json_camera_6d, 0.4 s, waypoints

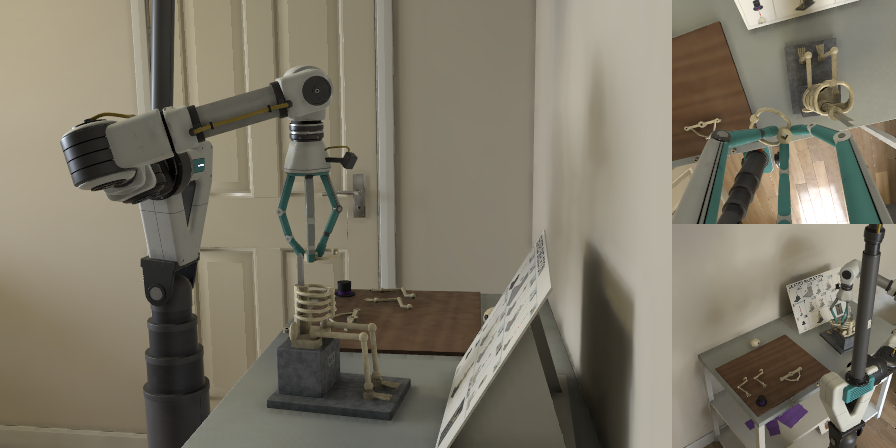R -46 52 1328, 2 98 22, -83 14 -55, 19, tips 0 -16 200, 15 8 200, -13 8 199. Camera 485, -3 -99 -16
{"arm": {"position": [-0.046, 0.052, 1.328], "rotation": [0.563, 0.166, -0.810, -0.826, 0.141, -0.545], "gripper": 0.019, "thumb": [0.000, -0.016, 0.200], "index": [0.015, 0.008, 0.200], "middle": [-0.013, 0.008, 0.199]}}

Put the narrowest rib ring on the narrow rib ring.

{"arm": {"position": [-0.058, -0.002, 1.257], "rotation": [0.013, 0.168, -0.986, -1.000, 0.022, -0.010], "gripper": 0.005, "thumb": [0.000, -0.008, 0.197], "index": [0.004, 0.000, 0.196], "middle": [-0.004, 0.004, 0.196]}}
